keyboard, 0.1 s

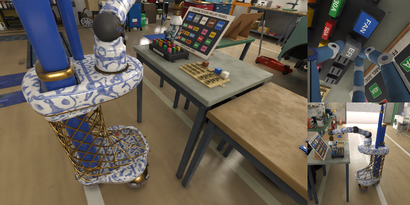R 168 318 1151, -1 100 0, 85 0 53, 15, tips 0 -35 146, 5 3 146, -5 3 146. Base. Camera 1254, 4 63 77, 100 -7 0

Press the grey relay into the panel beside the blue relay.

> f4 z17
